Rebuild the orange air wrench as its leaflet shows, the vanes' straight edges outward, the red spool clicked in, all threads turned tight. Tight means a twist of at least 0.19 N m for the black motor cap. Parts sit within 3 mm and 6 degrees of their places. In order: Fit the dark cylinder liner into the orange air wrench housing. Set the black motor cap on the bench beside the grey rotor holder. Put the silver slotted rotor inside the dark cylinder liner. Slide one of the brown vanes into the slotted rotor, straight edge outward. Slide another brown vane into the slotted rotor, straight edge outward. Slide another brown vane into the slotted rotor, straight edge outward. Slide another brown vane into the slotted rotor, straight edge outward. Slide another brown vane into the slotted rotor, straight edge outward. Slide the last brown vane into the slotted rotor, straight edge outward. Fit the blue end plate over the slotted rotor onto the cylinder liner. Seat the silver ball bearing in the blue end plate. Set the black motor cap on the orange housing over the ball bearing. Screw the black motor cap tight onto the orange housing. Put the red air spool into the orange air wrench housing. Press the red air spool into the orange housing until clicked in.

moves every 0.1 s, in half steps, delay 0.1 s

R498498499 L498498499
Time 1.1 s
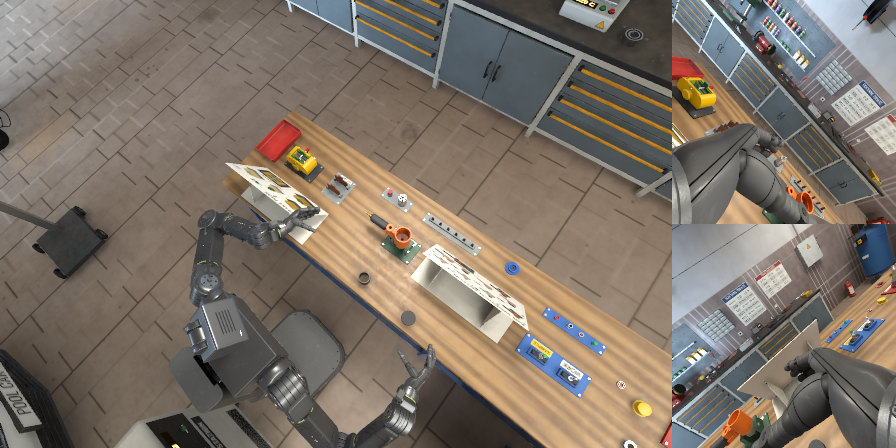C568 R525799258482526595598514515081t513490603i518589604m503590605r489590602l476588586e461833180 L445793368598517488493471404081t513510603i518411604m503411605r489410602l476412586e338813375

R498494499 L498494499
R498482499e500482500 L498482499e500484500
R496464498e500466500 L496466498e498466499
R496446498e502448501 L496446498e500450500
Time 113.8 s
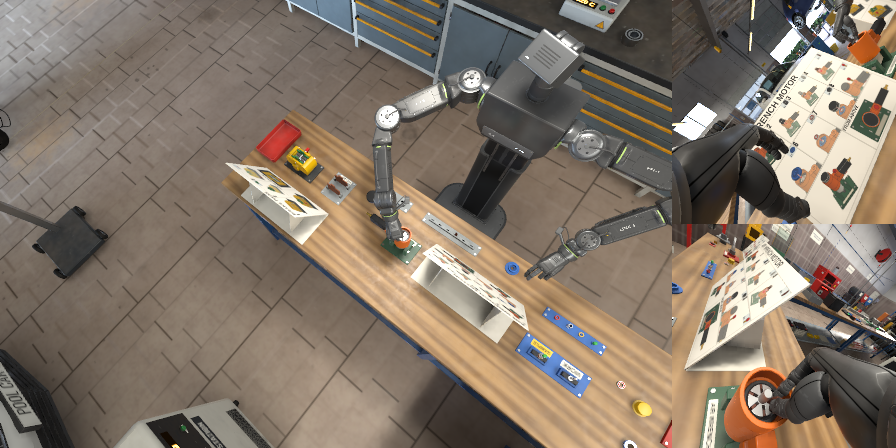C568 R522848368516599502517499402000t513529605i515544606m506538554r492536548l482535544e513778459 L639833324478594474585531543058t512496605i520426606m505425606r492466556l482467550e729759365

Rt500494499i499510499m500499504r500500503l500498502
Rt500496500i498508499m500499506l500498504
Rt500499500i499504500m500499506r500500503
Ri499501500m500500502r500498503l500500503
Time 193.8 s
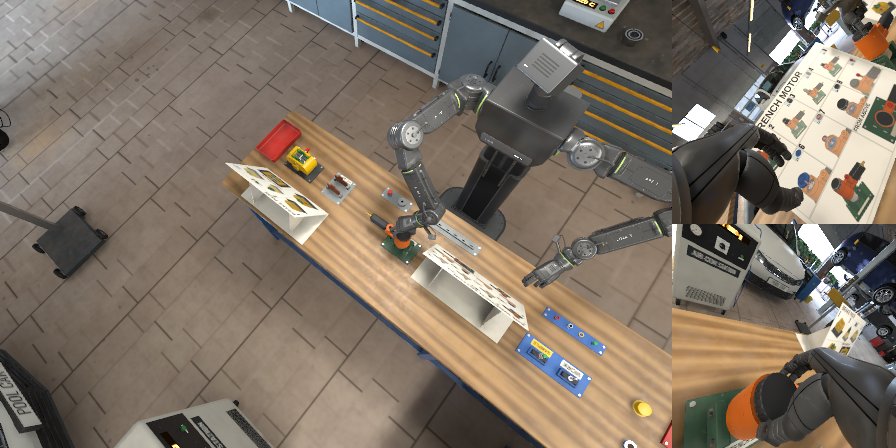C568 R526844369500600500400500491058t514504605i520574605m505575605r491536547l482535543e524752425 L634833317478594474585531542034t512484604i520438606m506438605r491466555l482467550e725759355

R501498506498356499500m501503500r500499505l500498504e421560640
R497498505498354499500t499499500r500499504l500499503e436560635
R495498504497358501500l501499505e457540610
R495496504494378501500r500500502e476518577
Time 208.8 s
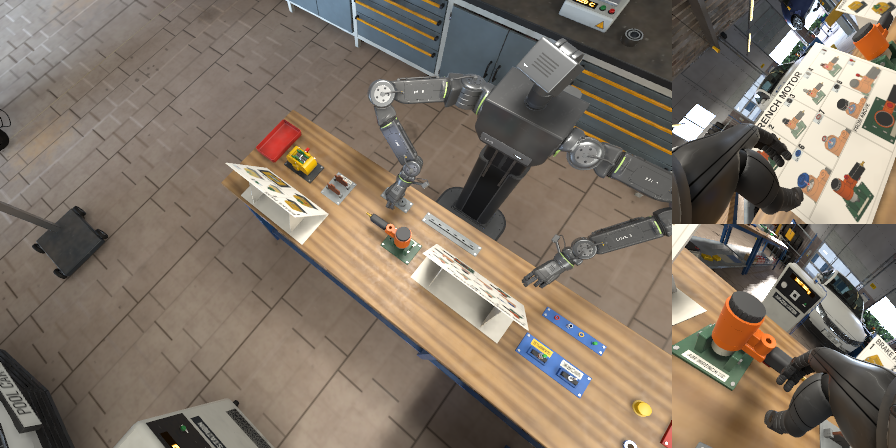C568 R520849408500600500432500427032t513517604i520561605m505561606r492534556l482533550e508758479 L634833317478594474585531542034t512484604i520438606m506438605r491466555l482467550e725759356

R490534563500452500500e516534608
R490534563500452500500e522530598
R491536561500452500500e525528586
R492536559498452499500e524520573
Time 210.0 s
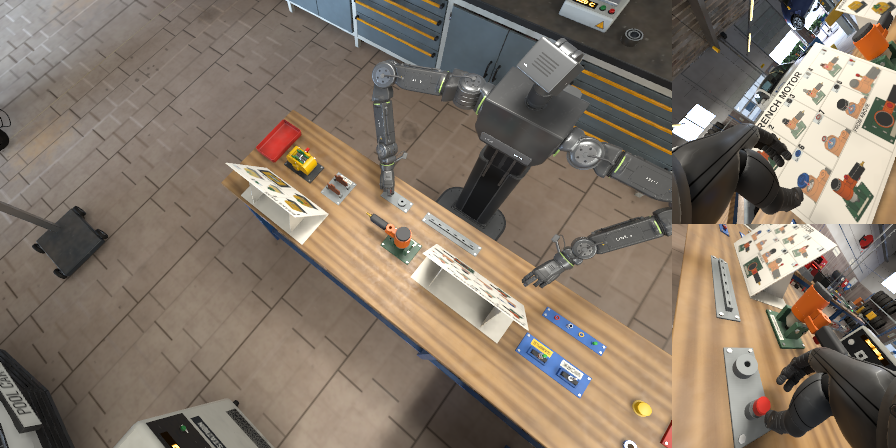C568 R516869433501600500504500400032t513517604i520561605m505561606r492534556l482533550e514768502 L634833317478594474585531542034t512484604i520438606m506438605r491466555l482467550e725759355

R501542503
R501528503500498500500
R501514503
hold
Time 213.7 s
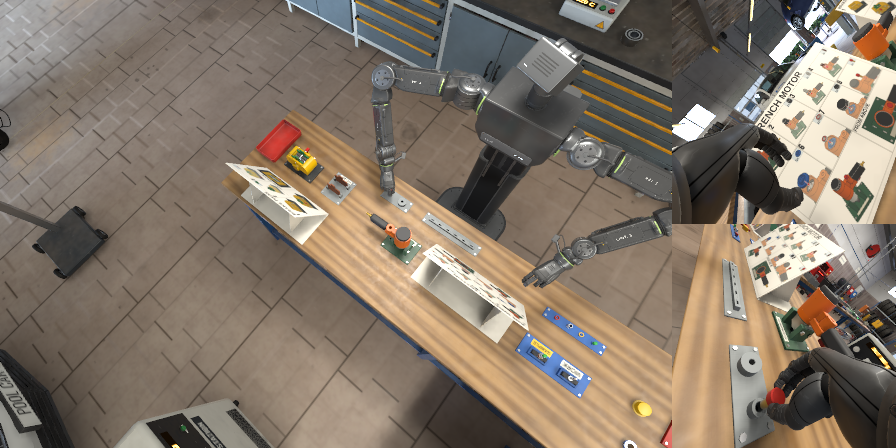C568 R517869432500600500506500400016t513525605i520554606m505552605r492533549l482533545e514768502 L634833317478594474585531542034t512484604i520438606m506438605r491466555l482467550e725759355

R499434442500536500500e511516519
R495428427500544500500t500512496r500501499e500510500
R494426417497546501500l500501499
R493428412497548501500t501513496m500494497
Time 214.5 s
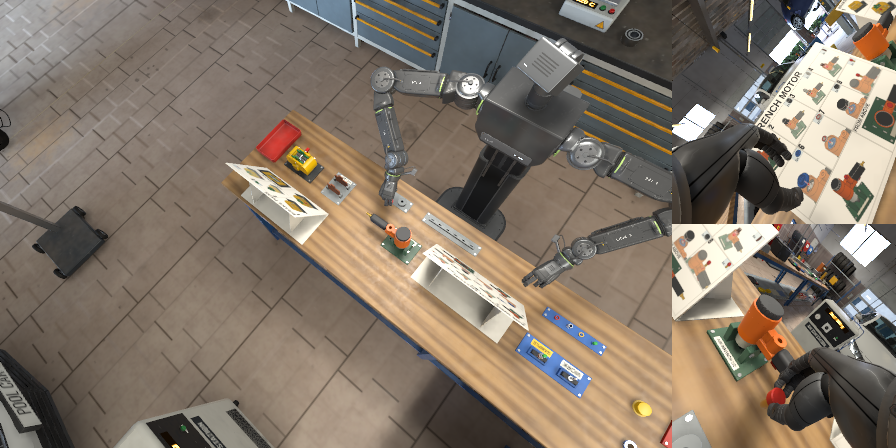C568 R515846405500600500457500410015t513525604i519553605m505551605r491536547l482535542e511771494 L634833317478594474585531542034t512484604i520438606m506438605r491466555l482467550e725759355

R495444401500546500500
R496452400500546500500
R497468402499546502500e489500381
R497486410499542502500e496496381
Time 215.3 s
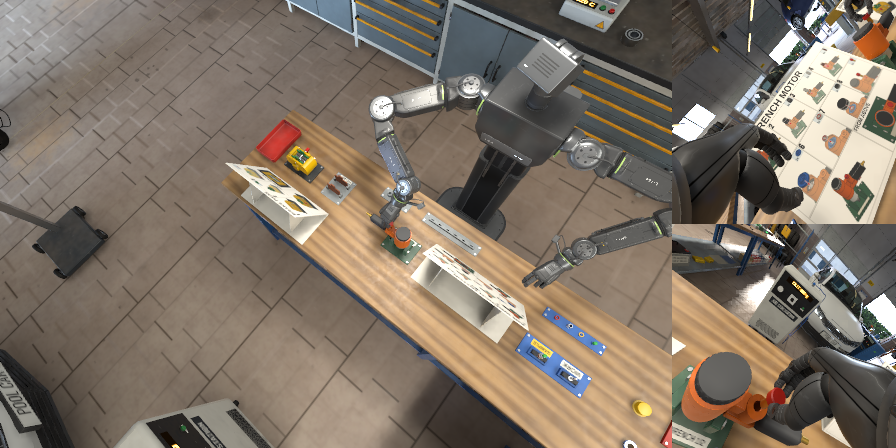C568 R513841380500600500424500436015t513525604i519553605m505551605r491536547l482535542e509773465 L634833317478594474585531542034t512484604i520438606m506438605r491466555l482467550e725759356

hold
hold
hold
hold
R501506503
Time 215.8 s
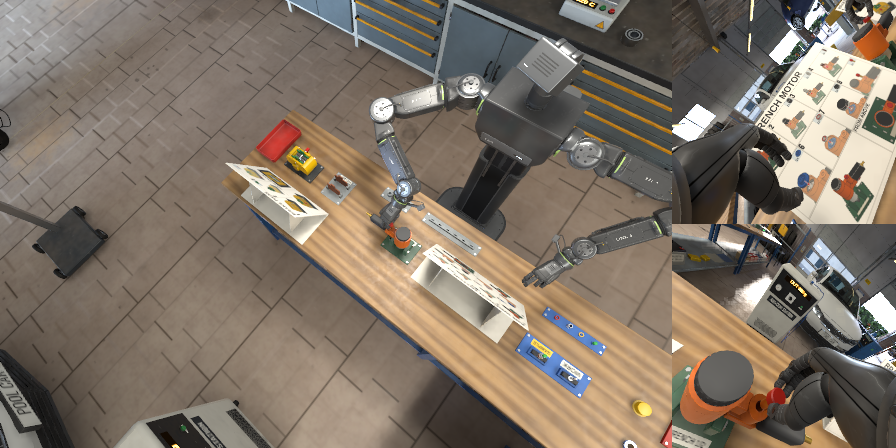C568 R513841380500600500423500436015t513525604i519553605m505551605r491536547l482535542e509774464 L634833317478594474585531542034t512484604i520438606m506438605r491466555l482467550e725759356

R502516504
R502522504t500513496
R501524503
R501524503
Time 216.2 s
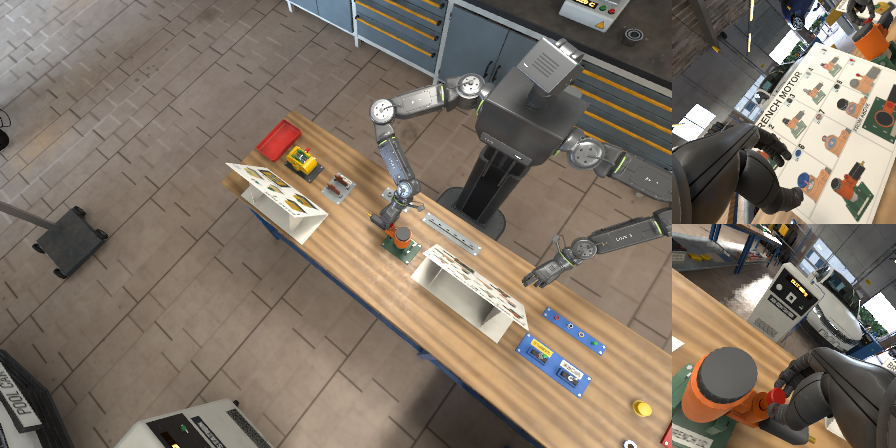C568 R513844380500600500423500436015t513525604i519553605m505551605r491536547l482535542e509775464 L634833317478594474585531542034t512484604i520438606m506438605r491466555l482467550e725759356

R501524503
R501522503
R501520503
R501514503
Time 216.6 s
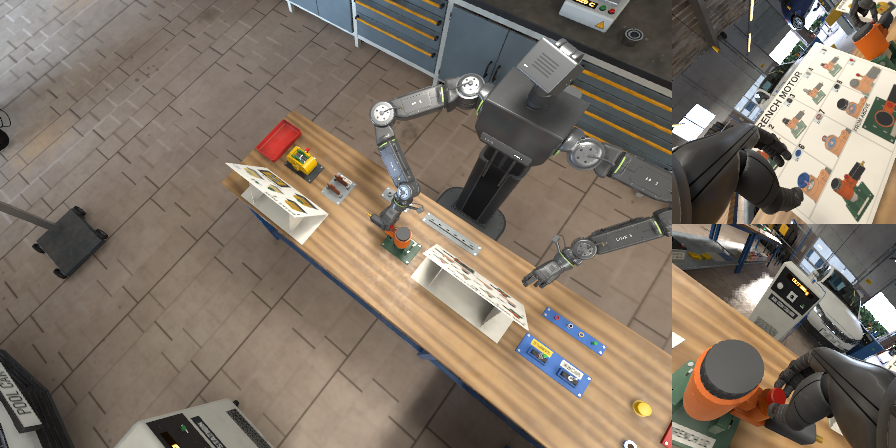C568 R513848380500600500423500436015t513525604i519553605m505552605r491536547l482535542e509777463 L634833317478594474585531542034t512484604i520438606m506438605r491466555l482467550e725759356

hold
hold
hold
Rt500510497i500495499m500495498
Rt500503499i500498499m500498499
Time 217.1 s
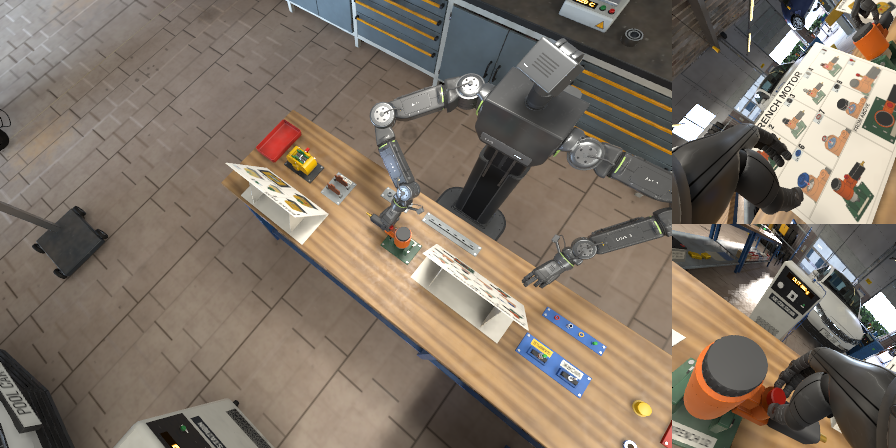C568 R513850380500600500423500436015t513525604i520553605m505552605r491536547l482535542e509778463 L634833317478594474585531542034t512484604i520438606m506438605r491466555l482467550e725759356

Rt500499500i500501500m500501500
Rt500499500i499502500m500501500
R501498503t500499500i500502500m500502500
Rt500498500i500503500m500502500
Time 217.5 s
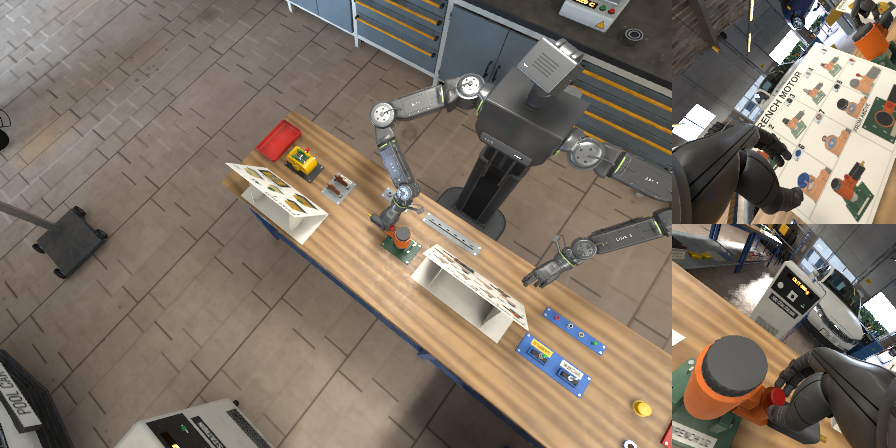C568 R513850380500600500423500436019t513523604i519555605m505553605r491536547l482535542e509778463 L634833317478594474585531542034t512484604i520438606m506438605r491466555l482467550e725759356

Rt500496500i500504500m500504500
Rt500497500i500502500m500504500
Ri500501500m500504500r500498502l500499501
Rr500498505l500498504
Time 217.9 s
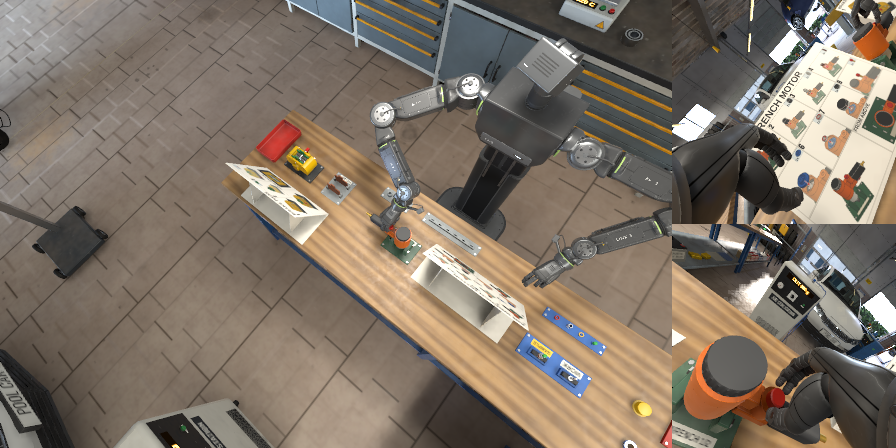C568 R513849380500600500423500436026t513520604i520558605m505558605r491535547l482535543e509778463 L634833317478594474585531542034t512484604i520438606m506438605r491466555l482467550e725759356

R501498503r500499504
R501496503i500501500r500500503l501499505
R501492503
R501484503r500500502l501500503
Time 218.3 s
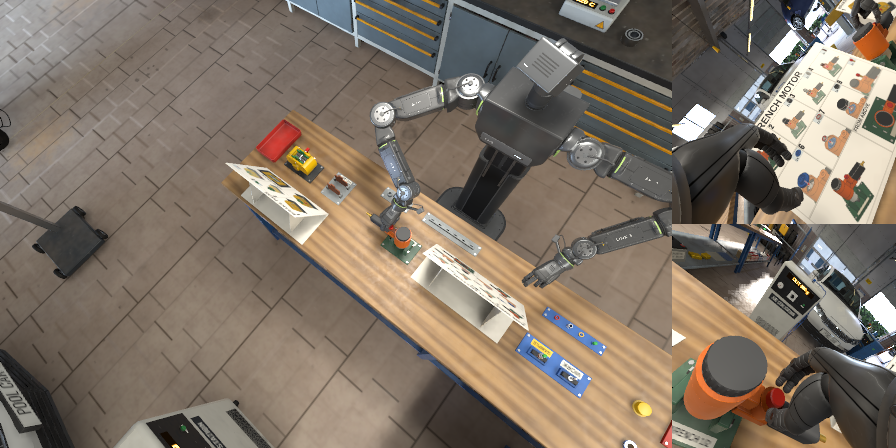C568 R513849380500600500423500436027t512519604i520559605m505559605r491534552l482533548e509778463 L634833317478594474585531542034t512484604i520438606m506438605r491466555l482467550e725759356

R502478501
R502482501r500500502
R502490501501500498500r500500502l500500501
hold
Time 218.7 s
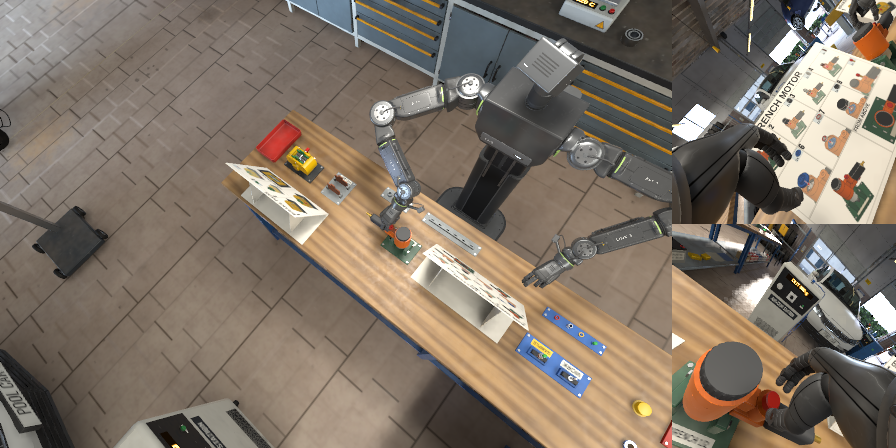C568 R514846380500600500423500436027t512519604i520559605m505559605r491534554l482533550e509777464 L634833317478594474585531542034t512484604i520438606m506438605r491466555l482467550e725759356

hold
Rr500500501
R501498503
hold
hold
R499498504
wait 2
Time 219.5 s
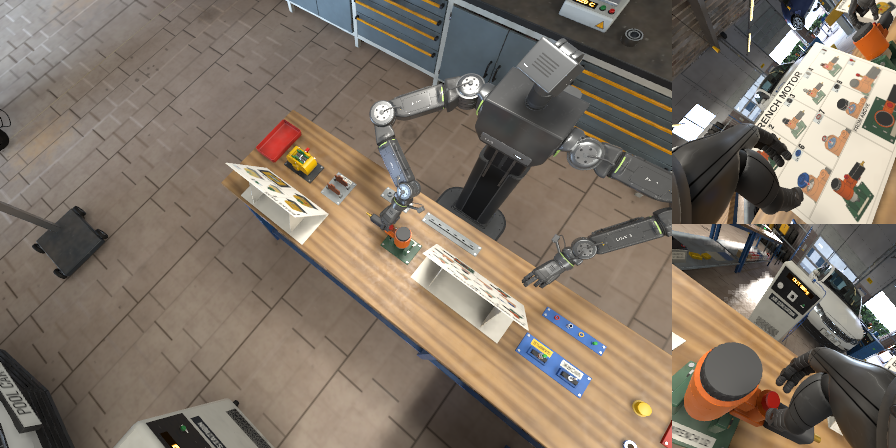C568 R514846380500600500423501436027t512519604i520559605m505559605r491534555l482533550e509776464 L634833317478594474585531542034t512484604i520438606m506438605r491466555l482467550e725759356

hold
Rt500503500i500498500m500497500
Rt500505500i500496500m500495500
Ri500496500m500495500
Rt500504500i500496500m500495500
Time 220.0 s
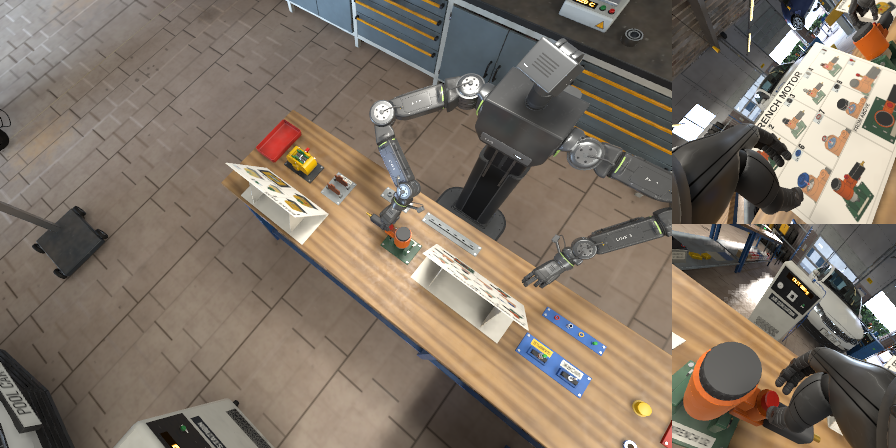C568 R514846380500600500423501436021t513523604i520557605m505556605r491534555l482533550e509776464 L634833317478594474585531542034t512484604i520438606m506438605r491466555l482467550e725759356

Rt500504500i500496500m500495500
Rt500504500i500496500m500495500
Rt500504500i500495500m500495500
Rt500504500i500495500m500495500
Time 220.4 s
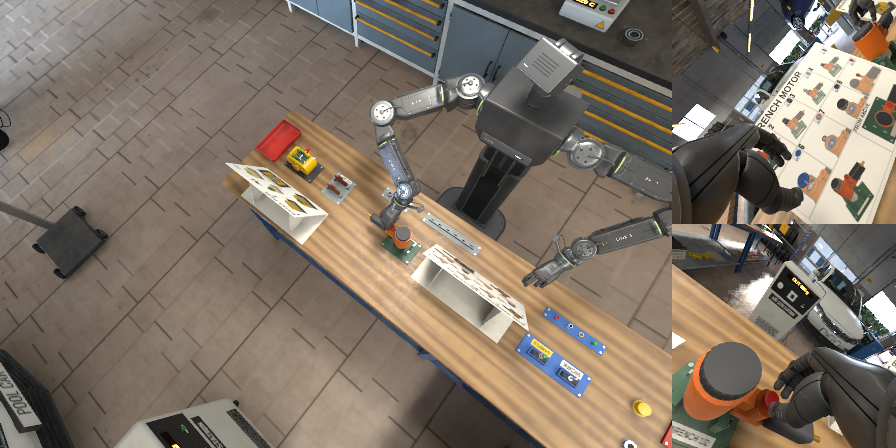C568 R514846380500600500423501436010t513528604i520551605m505549605r491534555l482533550e509776464 L634833317478594474585531542034t512484604i520438606m506438605r491466555l482467550e725759356

Rt500504500i500495500m500495500
Rt500504500i500495500m500495500
Rt500505500i500495500m500496500
Rt500505500i500495500
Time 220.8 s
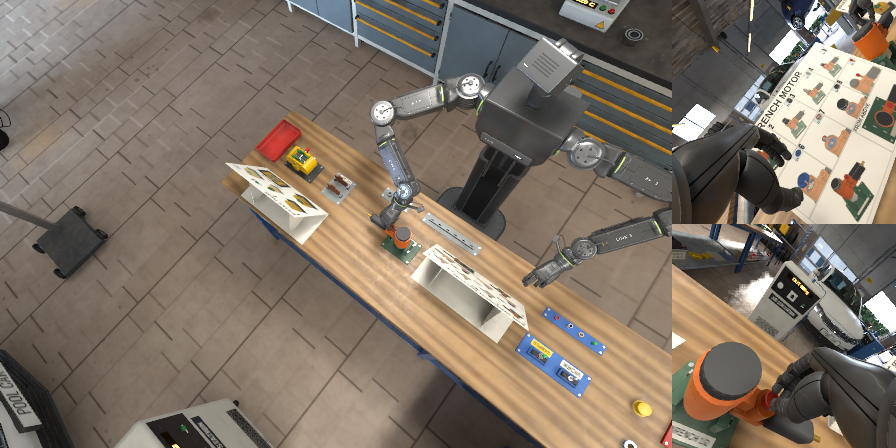C568 R514846380500600500423501436000t513532605i520545606m505543606r491534555l482533550e509776464 L634833317478594474585531542034t512484604i520438606m506438605r491466555l482467550e725759356

Rt500505500
R501504503499500502500t500505498i499497499m500497498
R502508501t501510496i499494498m500495497r500500498l500500498
R502512501l501500498e501500491
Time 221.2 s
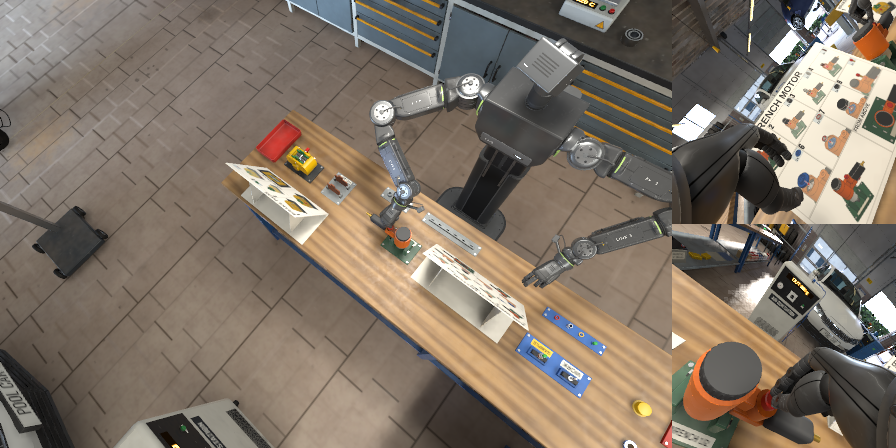C568 R514847380500600500423500436000t513536604i520542606m505542605r491534555l482533550e509777464 L634833317478594474585531542034t512484604i520438606m506438605r491466555l482467550e725759356

R502514501t500504499i500497499m500498499r500500497
R501516503t500506498i499497499m499497499l501500498
R501518503t501513495i498494497m499494497r500500498l500500498
R501520503t502517492i497492496m499492495r500500498l500500498
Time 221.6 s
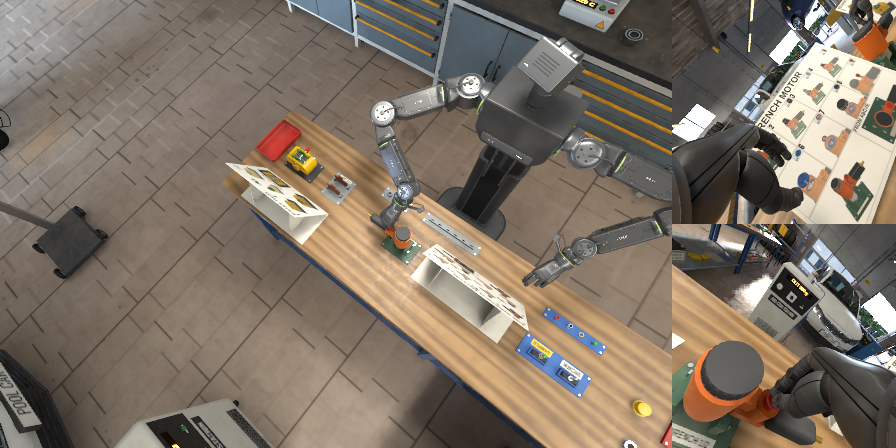C568 R514847380499600499423499436000t512536604i520541605m505541605r491534552l483533547e509776463 L634833317478594474585531542034t512484604i520438606m506438605r491466555l482467550e725759355

Rr500500498l500500498
Rm499492496r500500498
Rt502516493r500500498l500501498
Rr500501498
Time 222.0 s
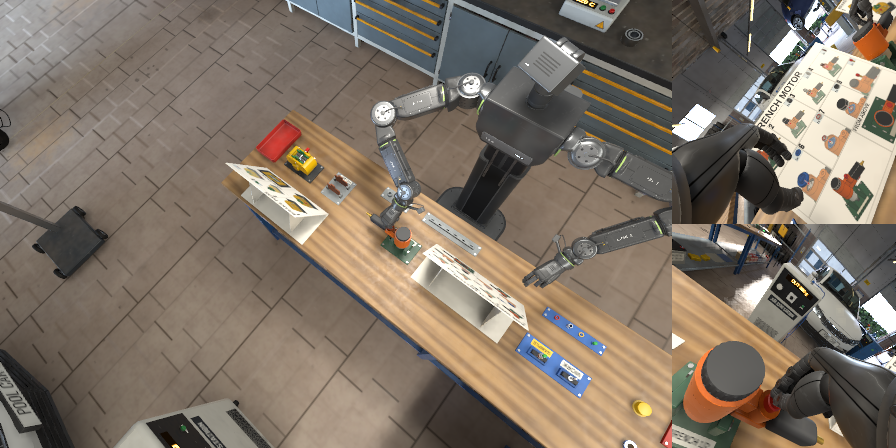C568 R514848379499600499423499436000t512537603i519541605m504540604r492534550l482533545e509777463 L634833317478594474585531542034t512484604i520438606m506438605r491466555l482467550e725760355

hold
R498514506t502515494m500495497r500501498l500501499
R498508506t502514494i498493497l500501499
R498500506t502513495r500501499
R499494504t502512495
R498492506t502509496i499495498m501497498
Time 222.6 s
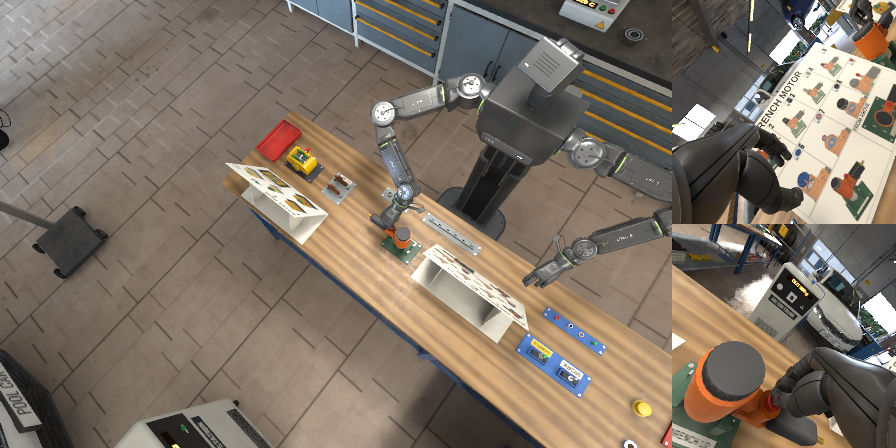C568 R514847379500600499423499436000t512538603i519542605m503539604r492535547l482535543e509776463 L634833317478594474585531542034t512484604i520438606m506438605r491466555l482467550e725760355

Rt501498499i501504500m501506500r500500501l500500502
Rt501486501i502513501m502516501r500499505l501498504
Rt500482501i501515501m501518501l500499504
R502498501i500514500m501514501
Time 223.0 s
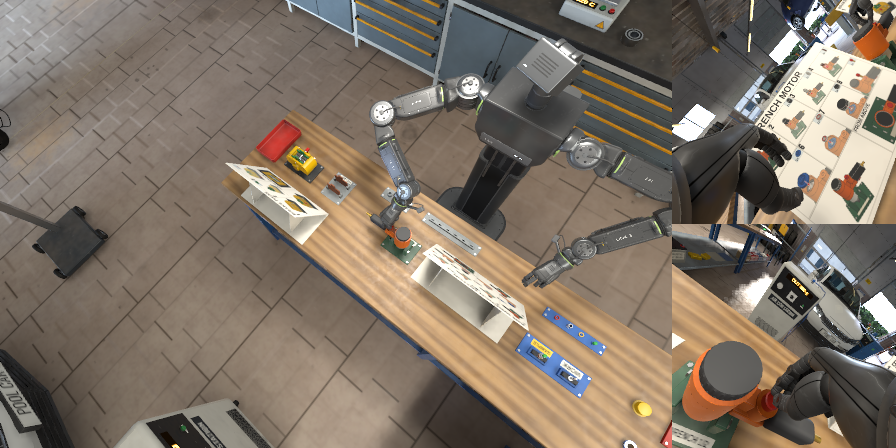C568 R513847380500600500423500436000t513535603i520546605m504546604r492535549l482534545e509776463 L634833317478594474585531542034t512484604i520438606m506438605r491466555l482467550e725759356

Rr500500502l500500501
Rr500500502l500500501
Ri500501500l500500501
Rt500499500r500500502l500500501
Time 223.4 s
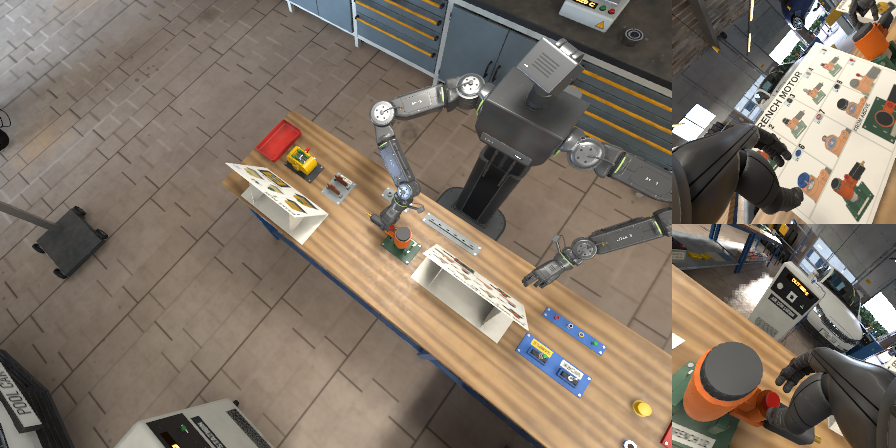C568 R514847380500600500423500436028t513519604i520560605m505559605r492534554l482534548e509776463 L634833317478594474585531542034t512484604i520438606m506438605r491466555l482467550e725759356

Rl500500501
R501502503
R501508503l501499501
R501516503
R501518503
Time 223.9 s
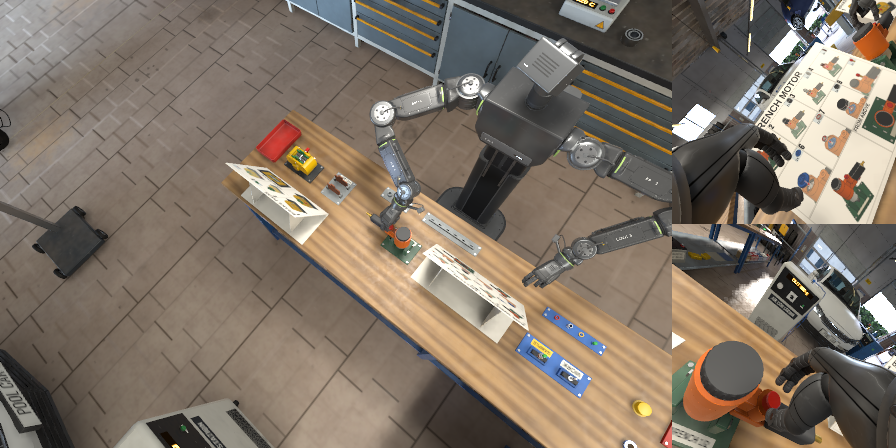C568 R514848380500600500423500436028t513519604i520560605m505560605r492534555l482533550e509777463 L634833317478594474585531542034t512484604i520438606m506438605r491466555l482467550e725759356

R501516503
hold
R501504503
hold
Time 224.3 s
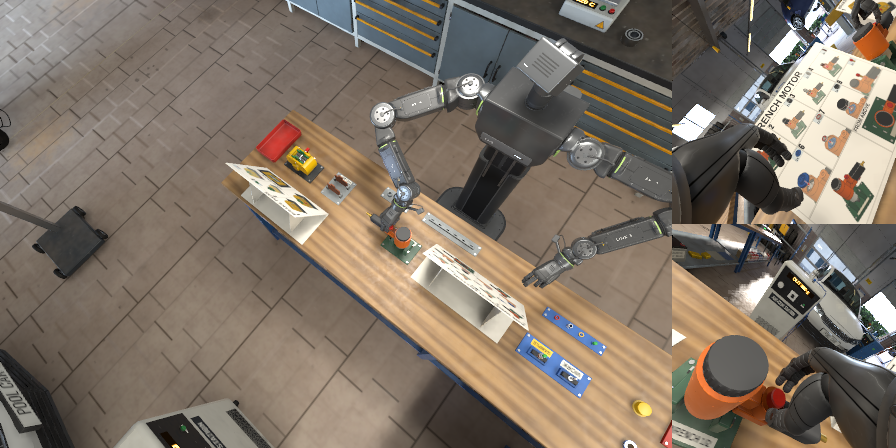C568 R514850380500600500423500436028t513519604i520560605m505560605r492534555l482533550e510778463 L634833317478594474585531542034t512484604i520438606m506438605r491466555l482467550e725759356

Rt500505500i500494500m500495500
hold
Ri500494500m500494500
Rt500504500i500494500m500494500
Rt500499500i500494500m500494500
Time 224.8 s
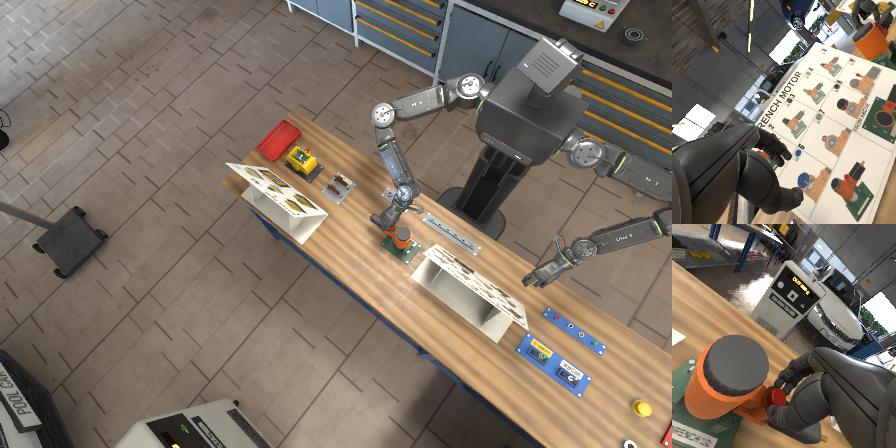C568 R514850380500600500423500436019t513523604i520554606m505554606r492534555l482533550e510778463 L634833317478594474585531542034t512484604i520438606m506438605r491466555l482467550e725759356

Rt500502499i499498499m500498499
Rt501508498i499497498m500497498r500500499l500500499
Rt501514496i499495498m500495497r500500497l500500498
Rt501514496i499494498l501500498
